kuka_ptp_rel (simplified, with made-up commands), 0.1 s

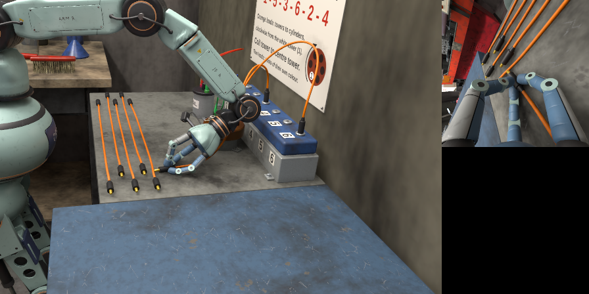R joints 17 71 61 -21 95 -19, 401 -225 16, -81 -13 -58, 57 9 -82, 9, tips 0 -10 143, 13 4 145, -13 4 145. Torso joints 322. Base. Camera 192 -1217 552, 30 86 -42, 95 -29 8

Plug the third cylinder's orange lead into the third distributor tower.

PTP_REL {A1 0.00, A2 -0.26, A3 0.20, A4 -0.01, A5 0.07, A6 -0.02}
GRIP(0.2)
